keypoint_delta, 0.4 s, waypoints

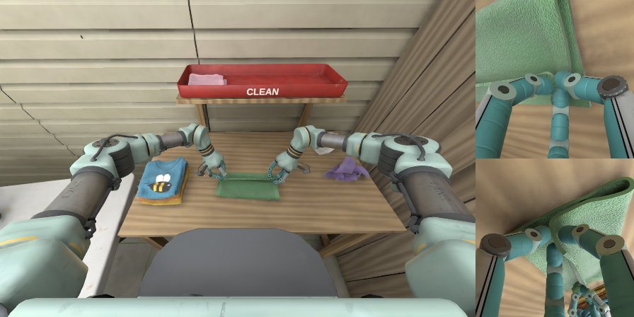R 169 611 415, -37 91 -20, -73 -41 -54, 9, tips 0 -13 146, 11 7 147, -11 6 146. L -67 611 428, 37 91 -20, -92 35 -16, 0, tips 0 8 143, 1 -7 141, -9 3 141. Base. Head 0 48. Camera 640, 0 75 66, 100 0 0

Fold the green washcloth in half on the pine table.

R500500500504502504494497497t500497500i503501499m497502500 L500499500505499501496502500t500504502i508502503m500493503 B500500500
